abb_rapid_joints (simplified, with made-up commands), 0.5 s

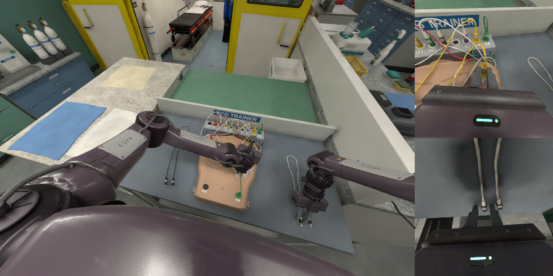R joints 78 46 -127 78 -75 18 -63, 310 -363 18, -57 -3 -82, 6 -100 0, 26. L joints 68 10 -112 83 -6 -56 -71, 566 -107 102, 79 -24 -57, -29 -96 0, 12. Torso joints 815. Base. Camera 125 15 718, 58 16 -80, 26 -97 0
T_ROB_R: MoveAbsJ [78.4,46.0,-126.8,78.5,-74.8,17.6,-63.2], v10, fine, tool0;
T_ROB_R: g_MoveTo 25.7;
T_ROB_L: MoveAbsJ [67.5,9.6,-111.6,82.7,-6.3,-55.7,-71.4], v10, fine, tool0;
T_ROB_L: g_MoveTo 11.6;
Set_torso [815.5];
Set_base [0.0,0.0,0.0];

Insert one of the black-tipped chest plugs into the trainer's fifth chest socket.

T_ROB_R: MoveAbsJ [78.1,45.2,-126.9,77.0,-74.9,18.2,-63.7], v20, fine, tool0;
T_ROB_R: g_MoveTo 3.0;
T_ROB_L: MoveAbsJ [66.2,7.8,-113.4,78.8,-4.7,-53.8,-71.4], v40, fine, tool0;
T_ROB_L: g_MoveTo 0.0;
Set_torso [814.6];
